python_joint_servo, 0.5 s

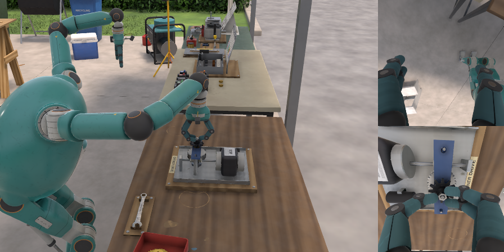R joints 117 71 -68 84 99 -102 -126, 576 -265 127, -1 0 -100, -98 21 0, 10, tips 0 -14 129, 12 13 130, -12 14 131. L joints 72 134 -33 99 -53 99 -85, 349 499 237, 0 0 -100, 0 -100 0, 126, tips 0 75 145, 12 -74 147, -12 -74 147. Torso joints 352. Base. Camera 240 -1543 829, 21 88 -44, 97 -23 0
right.servo_j([2.050, 1.238, -1.180, 1.467, 1.733, -1.786, -2.203])
right.gripper.move(0.010)
right.move_thumb(0.000, -0.014, 0.129)
right.move_index(0.012, 0.013, 0.130)
right.move_middle(-0.012, 0.014, 0.131)
left.servo_j([1.263, 2.343, -0.576, 1.735, -0.929, 1.734, -1.480])
left.gripper.move(0.126)
left.move_thumb(0.000, 0.075, 0.145)
left.move_index(0.012, -0.074, 0.147)
left.move_middle(-0.012, -0.074, 0.147)
torso.move(0.352)
base.move(0.000, 0.000, 0.000)

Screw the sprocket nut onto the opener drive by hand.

right.servo_j([2.058, 1.237, -1.190, 1.466, 1.736, -1.783, -2.432])
right.gripper.move(0.003)
right.move_thumb(0.000, -0.013, 0.129)
right.move_index(0.012, 0.008, 0.131)
right.move_middle(-0.012, 0.006, 0.131)
left.servo_j([1.262, 2.342, -0.574, 1.734, -0.929, 1.735, -1.480])
